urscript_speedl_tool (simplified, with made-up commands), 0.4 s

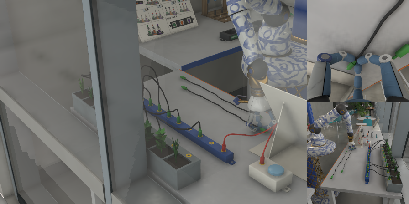R 370 1015 1642, 8 99 -11, 83 0 56, 10, tips 0 -17 131, 6 4 130, -13 8 132. Base. Camera 1013, -2 47 88, 100 5 0

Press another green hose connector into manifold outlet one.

speedl(in_tool([-0.003, -0.001, -0.013, 0.00, 0.00, 0.00]), a=5)
rq_move(239)
set_thumb([0.000, 0.000, 0.000])
set_index([-0.010, -0.005, 0.000])
set_middle([0.000, 0.000, 0.000])
set_base([0.000, 0.000, 0.000])
